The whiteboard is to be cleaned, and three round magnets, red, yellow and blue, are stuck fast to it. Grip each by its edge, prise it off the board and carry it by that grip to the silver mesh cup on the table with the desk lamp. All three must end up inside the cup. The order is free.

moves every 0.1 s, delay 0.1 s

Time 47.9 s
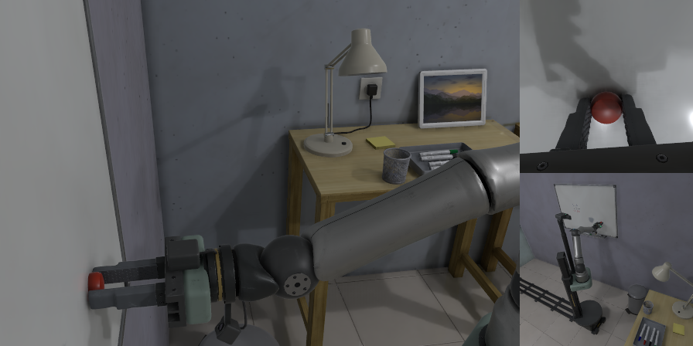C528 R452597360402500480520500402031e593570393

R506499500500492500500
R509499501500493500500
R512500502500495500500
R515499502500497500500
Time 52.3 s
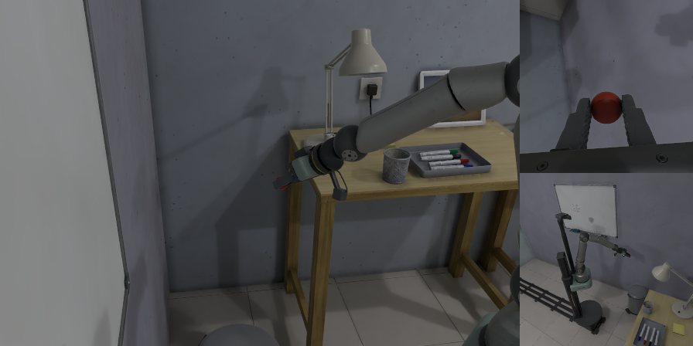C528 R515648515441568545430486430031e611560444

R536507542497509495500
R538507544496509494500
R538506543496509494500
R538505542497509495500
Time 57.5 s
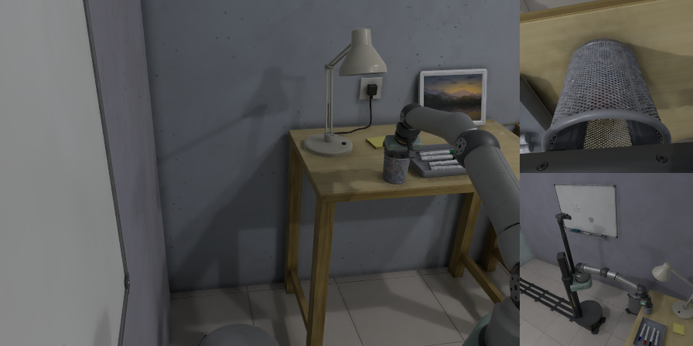C528 R614694628497593537400500491036e629627517

R500488495
R501478492
R501472489501500500500
R501468487502500500500
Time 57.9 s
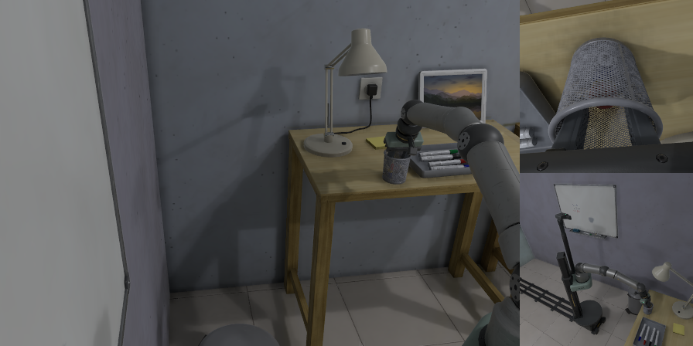C528 R614689626497593537400500491036e630621515

R501466485503500500500
R502467483503500501500
R502468480502500501500e510464479
R502473476501500500500e509465477
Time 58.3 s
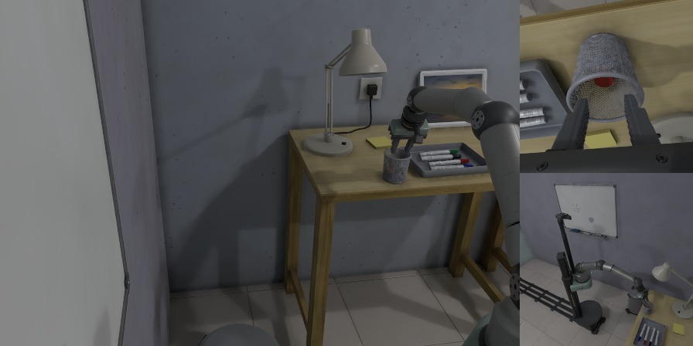C528 R615675619496591541400500491036e632604507

R503478471500500500534
R503483469
R503487471
R502492477
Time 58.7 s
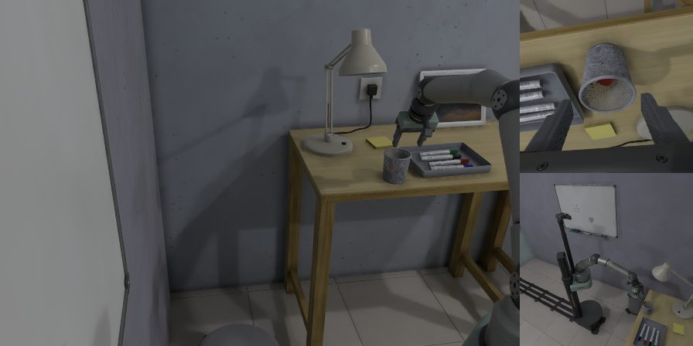C528 R617664605496590542400500491070e636586494

R502495484
hold
R500500498
hold
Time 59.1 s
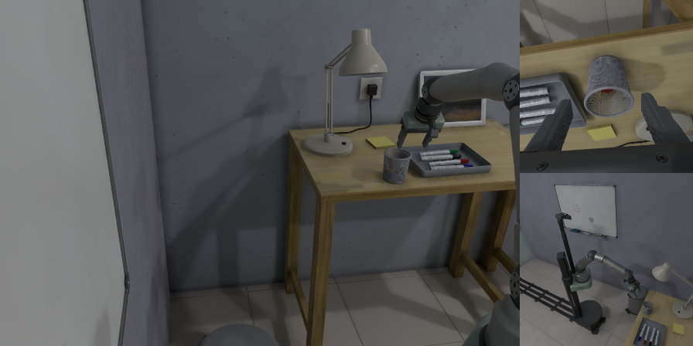C528 R617662600496591542400499491070e636582490

hold
hold
hold
hold
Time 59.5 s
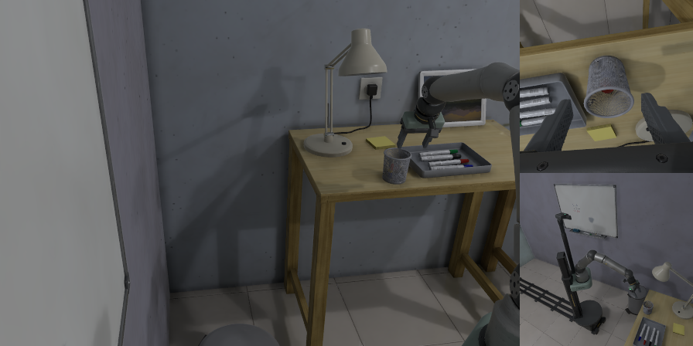C528 R617662600496591542400499491070e636582490

hold
hold
hold
hold
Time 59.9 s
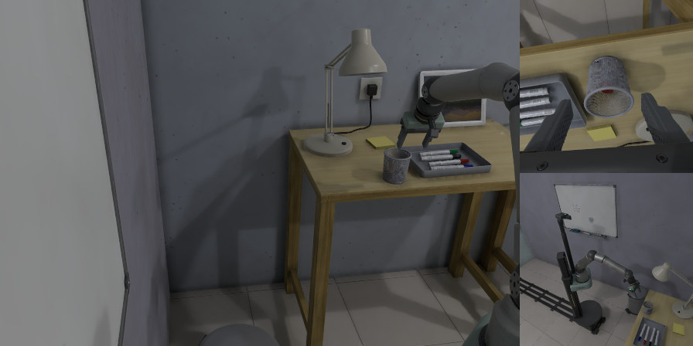C528 R617662600496591542400499491070e636582490

done
